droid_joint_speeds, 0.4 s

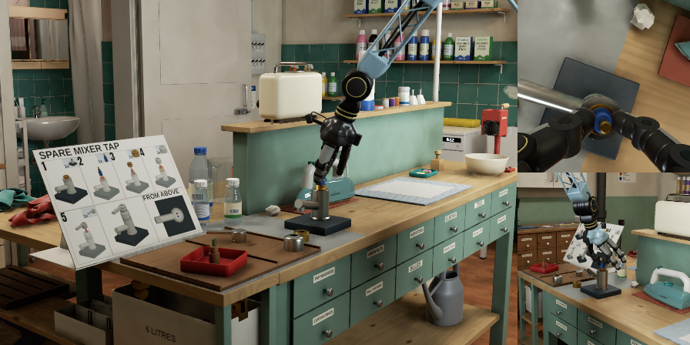R joints -27 32 -6 111 -9 16 99, 731 248 155, 38 5 -92, 34 -93 9, 12, tips 0 -19 175, 30 96 176, 0 15 178, -30 101 174. Torso joints 569. Camera -391 1740 482, 66 -73 -17, -74 -67 0

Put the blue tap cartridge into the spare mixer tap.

[0.01, 0.00, 0.01, 0.00, -0.03, -0.01, -0.05, 0.91, 0.000, -0.036, 0.015, 0.000, -0.001, -0.001, 0.000, 0.056, 0.024, 0.000, 0.000, 0.000, 0.000]
